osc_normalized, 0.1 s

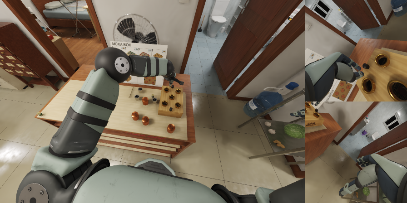R 345 -462 287, 1 0 -100, 100 -4 1, 81, tips 13 -10 103, 18 89 104, 3 90 105, -11 90 102. L 635 -18 123, 1 1 -100, -97 25 -1, 0, tips 13 -30 104, 14 -48 106, 5 -37 61, -9 -34 54. Base. Head 11 54. Camera 127 10 614, 57 11 -81, 19 -98 0

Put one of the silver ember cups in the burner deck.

[0.000, 0.003, 0.001, 0.000, 0.000, 0.000, -1.00, 0.000, 0.000, 0.000, 0.000, 0.000, 0.000, 0.000, 0.000, 0.000, 0.000, 0.000, 0.000, -0.102, 0.109, -0.009, 0.005, -0.001, -0.041, 0.26, 0.000, 0.000, 0.000, 0.000, -0.006, 0.001, 0.000, 0.000, 0.000, 0.000, 0.000, 0.000, 0.000, 0.000, 0.000, 0.000, 0.000]
